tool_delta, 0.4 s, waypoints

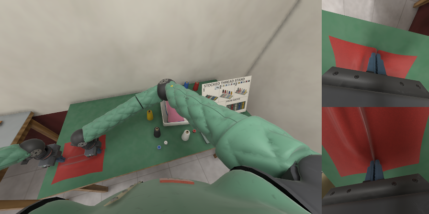R -397 732 231, 0 100 0, -24 0 97, 2. L -606 732 178, 0 100 0, -24 0 97, 2. Base. Head -8 50. Camera 745, 1 77 64, 100 -1 0

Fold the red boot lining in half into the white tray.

R500500459500500500502 L500500459500500500502
